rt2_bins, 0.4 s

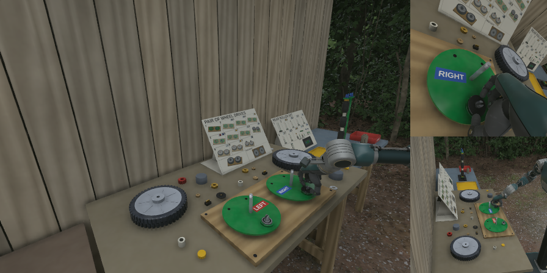R 389 -261 45, 0 0 -100, 87 -49 0, 22, tips 16 21 107, 17 72 108, 6 45 62, -10 43 56, -22 42 51. Base. Camera 75 439 501, 77 -56 -31, -60 -80 -5

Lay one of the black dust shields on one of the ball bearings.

0 128 129 126 128 128 128 190 128 122 129 127 135 130 128 128 128 128 128 128 128 128 128 128 128 128
